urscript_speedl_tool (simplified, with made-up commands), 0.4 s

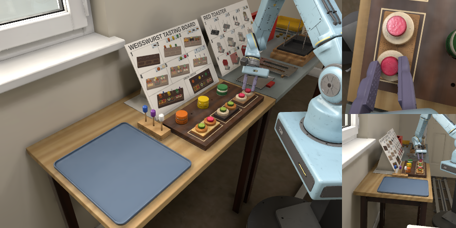R 310 585 1028, -22 80 -56, -93 0 37, 25. Camera 647, 0 57 82, 100 0 0

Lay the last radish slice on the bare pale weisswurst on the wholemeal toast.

speedl(in_tool([-0.001, 0.000, 0.001, 0.00, 0.00, 0.00]), a=5)
rq_move(131)
